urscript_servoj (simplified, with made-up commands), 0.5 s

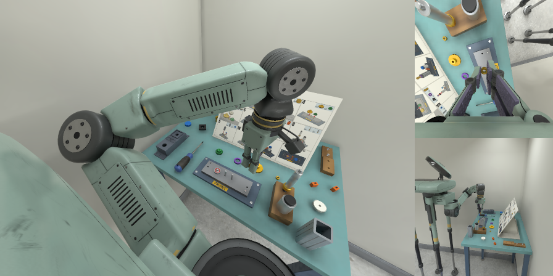R joints -85 107 53 130 52 104 52, 501 68 161, 0 -1 -100, -96 30 0, 11. Torso joints 601. Base. Camera 226 45 486, 62 39 -68, 54 -84 0
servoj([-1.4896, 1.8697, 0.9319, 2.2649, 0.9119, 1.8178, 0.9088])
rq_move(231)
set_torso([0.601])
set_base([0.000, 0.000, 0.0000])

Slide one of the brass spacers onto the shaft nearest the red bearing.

servoj([-1.6959, 1.8128, 1.1040, 2.3034, 1.0814, 1.7333, 0.8639])
rq_move(255)
